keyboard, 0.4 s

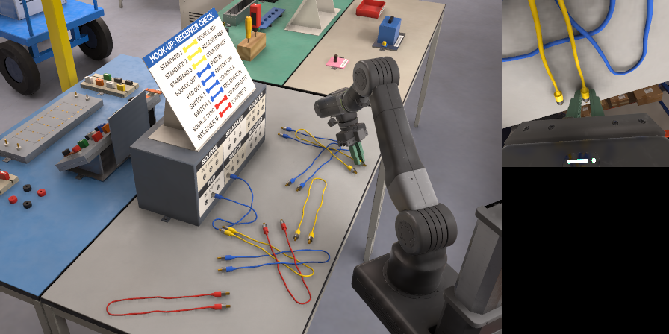R 387 1120 1542, 32 88 -35, 74 0 67, 15. Camera 1136, 0 60 80, 100 0 0

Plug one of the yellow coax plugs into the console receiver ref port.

> a1 r8 x15
